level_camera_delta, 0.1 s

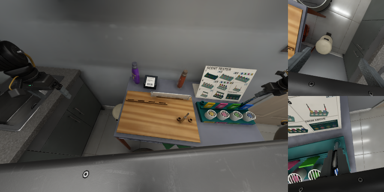R 786 533 383, 1 98 17, 100 0 -5, 8. L -421 375 261, 0 100 0, -100 0 -3, 110. Base. Camera 712, 0 82 57, 100 0 0

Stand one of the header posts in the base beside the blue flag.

R499513500500500500492 L500500500 B500500500
